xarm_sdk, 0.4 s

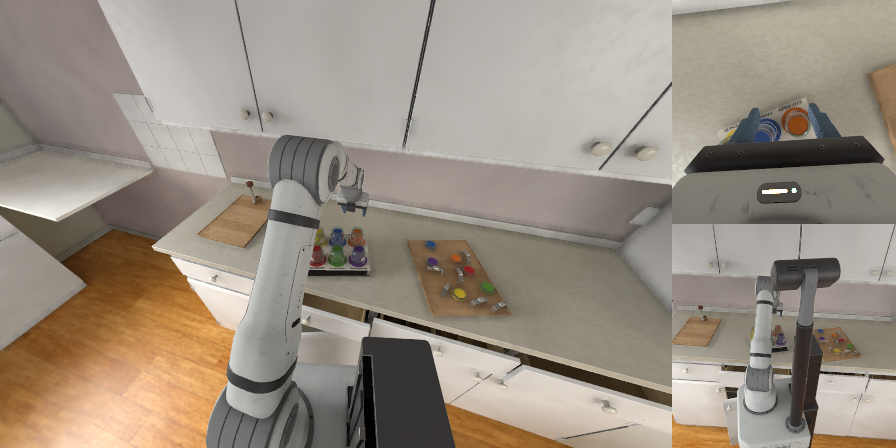R -109 -661 183, -10 -40 -91, -97 24 0, 70. Base. Head -87 41. Camera -72 65 742, 4 -75 -66, -100 -5 0
arm.set_servo_cartesian([-108.6, -660.6, 182.7, 179.9, -24.6, -103.9])
arm.set_gripper_position(537)
base.move(0.0, 0.0, 0.0)
head.move(-86.9, 40.9)

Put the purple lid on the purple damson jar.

arm.set_servo_cartesian([-108.3, -660.3, 182.8, 179.9, -24.6, -103.9])
base.move(-82.8, 0.6, -8.3)
